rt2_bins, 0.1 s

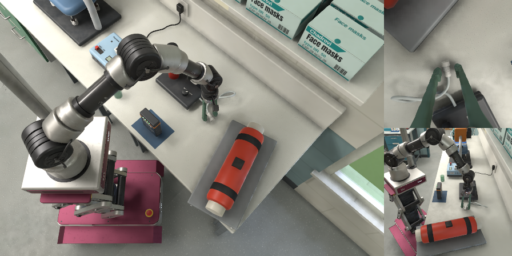R 582 253 23, 6 -12 -99, -89 -46 0, 36. Camera 485 -327 1224, 1 40 -92, 100 -1 1

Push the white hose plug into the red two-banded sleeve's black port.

0 128 128 126 128 128 128 159
